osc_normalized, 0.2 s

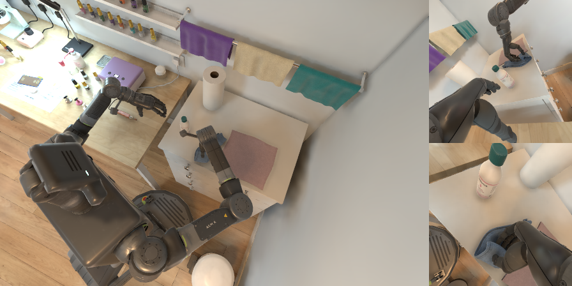R 446 -17 354, -36 -24 -90, 76 48 -43, 23, tips 15 28 124, 21 66 125, 4 65 125, -12 66 121, -28 68 109. L 392 280 431, 11 -14 -98, -63 75 -18, 96, tips 15 12 123, 21 -106 124, 4 -106 125, -13 -107 122, -28 -104 102. Base. Camera 148 -302 1397, 33 25 -91, 69 -73 5

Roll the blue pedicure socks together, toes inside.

[0.018, 0.010, 0.003, 0.106, -0.158, 0.002, 0.39, 0.000, 0.000, 0.000, 0.000, 0.000, 0.000, 0.000, 0.006, 0.000, 0.000, 0.000, 0.000, 0.000, 0.007, 0.000, 0.000, 0.000, 0.000, 0.000, 0.000, 0.000, -1.00, 0.000, 0.000, 0.000, 0.000, 0.000, 0.000, 0.000, 0.000, 0.000, 0.000, 0.000, 0.000, 0.000, 0.000, 0.000, 0.000, 0.000, 0.000]
